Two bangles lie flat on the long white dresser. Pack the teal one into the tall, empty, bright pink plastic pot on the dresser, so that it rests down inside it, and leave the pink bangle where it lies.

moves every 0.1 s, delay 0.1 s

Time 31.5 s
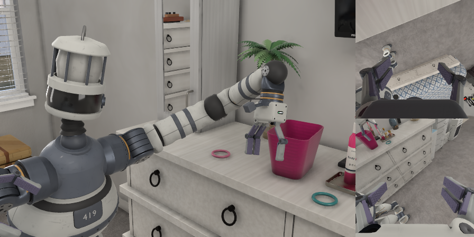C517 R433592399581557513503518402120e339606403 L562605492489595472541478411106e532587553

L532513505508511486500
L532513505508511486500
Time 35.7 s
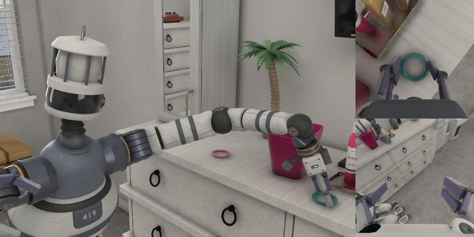C517 R433592399581557513503518402120e339606403 L608638496541591499483507402064e536596543

hold
hold
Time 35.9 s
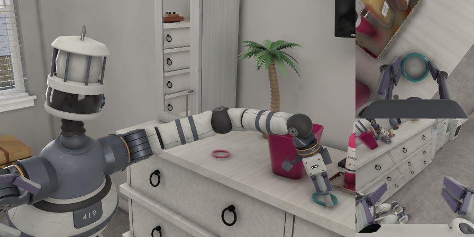C517 R433592399581557513503518402120e339606403 L608638496541591499483507402064e536596543

L499492500
L497480500
L494463501
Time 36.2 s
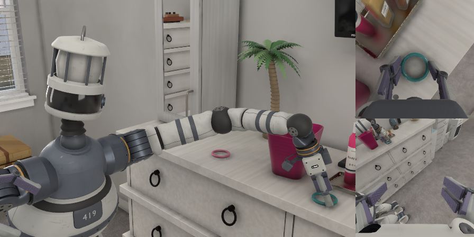C517 R433592399581557513503518402120e339606403 L608637496541591499483507402064e536595543

L492454503500499500500
L490449507500499501500
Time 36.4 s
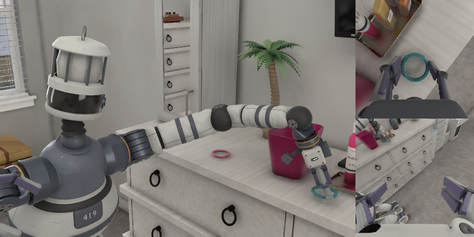C517 R433592399581557513504518402120e339606403 L606630496541591499483507402064e536592543

L488448511
L487447513501499501500e491478494
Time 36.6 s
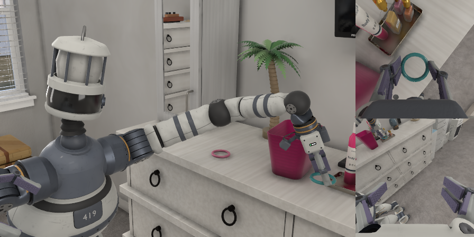C517 R433592399581557513504518402120e339606403 L604616498541591499484506402064e533585542

L487448516501498501500e492480491
L488453524501497502500
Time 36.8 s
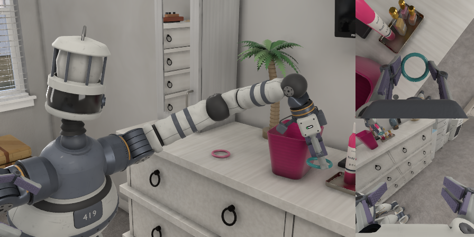C517 R433592399581557513504518402120e339606403 L601605501540592499484506401064e531581541

L489461534501496503500
L490473545501495504500
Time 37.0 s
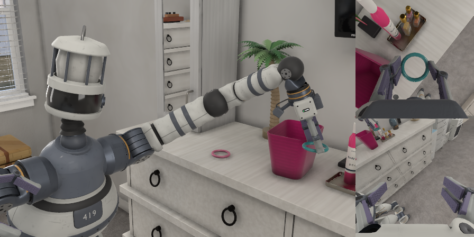C517 R433592399581557513504518402120e339606403 L599595507539592500486506401064e529577541

L492486551501495504500
L495498555501495505500
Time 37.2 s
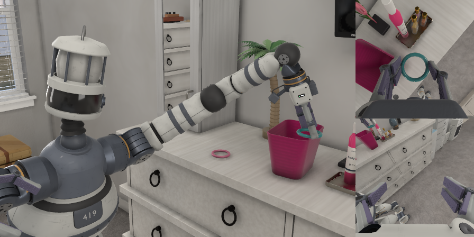C517 R433592399581557513504518402120e339606403 L597591514537593501489506401064e528576542

L497505555501494505500
L497508551501494505500
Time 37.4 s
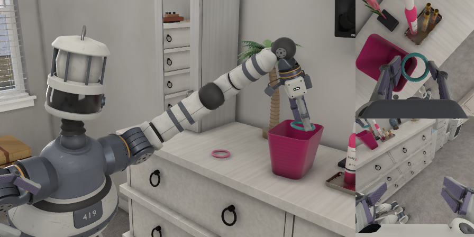C517 R433592399581557513504518402120e339606403 L596590526534594503492506401064e527576548

L497508546501495504500
L498506534501497503500
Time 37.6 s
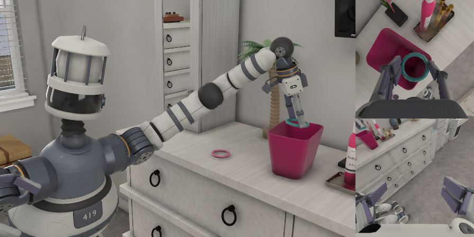C517 R433592399581557513504518402120e339606403 L595592539530595504496506400064e527578555

L499504523501498502500
L500502512501498501500
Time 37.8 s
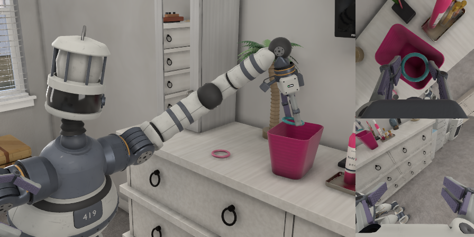C517 R433592399581557513504518402120e339606403 L595593544528596505498505400064e527578556

L500501505
hold
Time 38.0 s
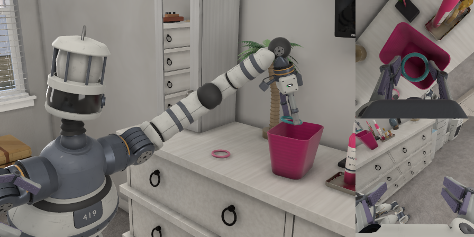C517 R433592399581557513504518402120e339606403 L595593547527596505499506400064e526579556

hold
L501511499501500502500
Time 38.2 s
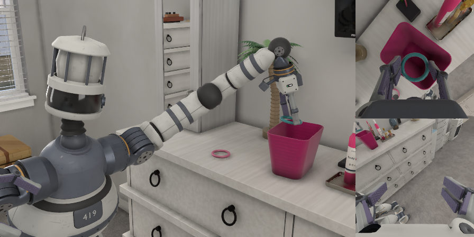C517 R433592399581557513504518402120e339606403 L595593547527596506499506400064e526579557

L502522498501499504500
L503532498501499506500e508518503
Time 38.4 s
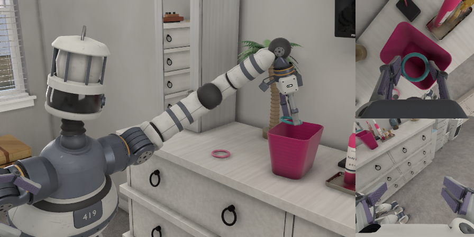C517 R433592399581557513504518402120e339606403 L595595547527596506499507400064e527579557

L502536498501499507500
L502538498501499507500
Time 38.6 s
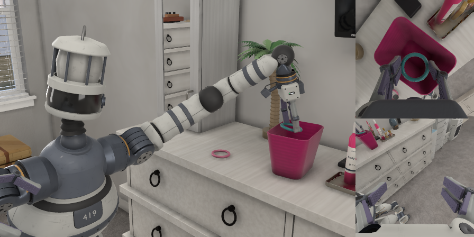C517 R433592399581557513503518402120e339606403 L596601547523597508500508400064e528583557

L503536499500499506500
L503535499500499506500
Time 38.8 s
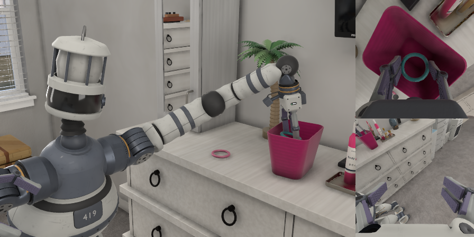C517 R433592399581557513503518402120e339606403 L596610546517598509500509400064e530587558

L503534500501499506500
L502532500501499506500
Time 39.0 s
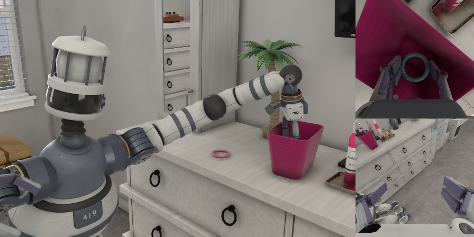C517 R433592399581557513503518402120e339606403 L597619546512599510501510400064e531590558

L502529501501500505500
L501522501500500503500
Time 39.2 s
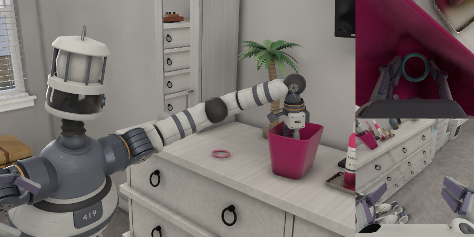C517 R433592399581557513503518402120e339606403 L597624546508599511501511401064e532592557

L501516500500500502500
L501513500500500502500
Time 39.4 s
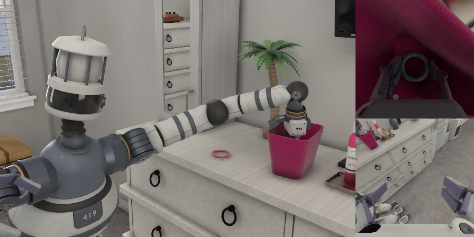C517 R433592399581557513503518402120e339606403 L598629546506599511501511401064e532593557

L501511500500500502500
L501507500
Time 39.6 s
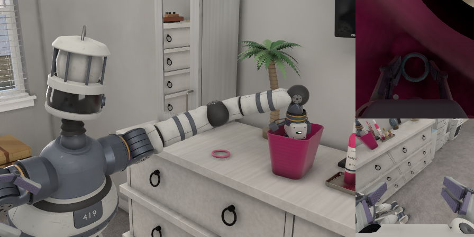C517 R433592399581557513503518402120e339606403 L598633546504599511501511401064e533595557

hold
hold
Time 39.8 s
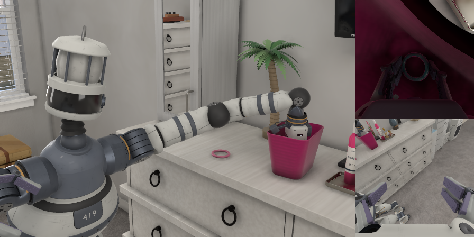C517 R433592399581557513503518402120e339606403 L598634546503599511501511401060e533595557

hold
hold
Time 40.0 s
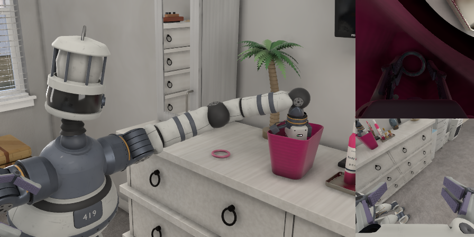C517 R433592399581557513503518402120e339606403 L598634546503599511501511401060e533595557

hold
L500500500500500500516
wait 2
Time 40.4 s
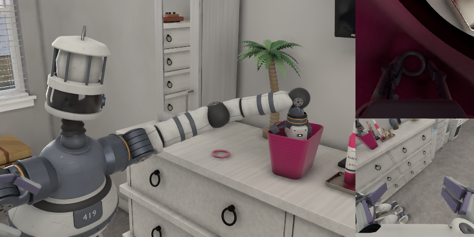C517 R433592399581557513503518402120e339606403 L598634546503599511501511401060e533595557

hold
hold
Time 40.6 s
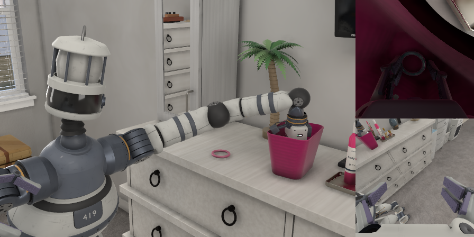C517 R433592399581557513503518402120e339606403 L598634546503599511501511401069e533595557

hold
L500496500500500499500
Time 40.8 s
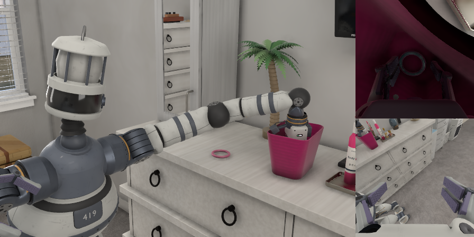C517 R433592399581557513503518402120e339606403 L598634546503599511501511401076e533595557

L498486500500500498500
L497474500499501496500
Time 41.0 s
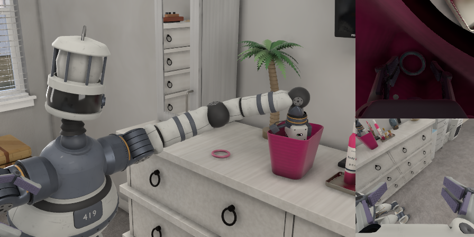C517 R433592399581557513503518402120e339606403 L598633546504599511501511401076e533595557

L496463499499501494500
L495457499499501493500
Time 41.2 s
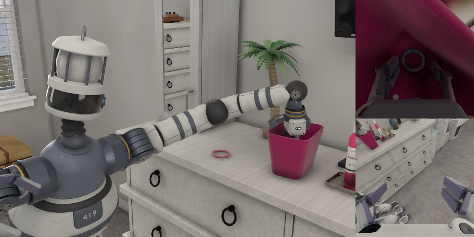C517 R433592399581557513504518402120e339606403 L597626546508599510500510401076e532593558

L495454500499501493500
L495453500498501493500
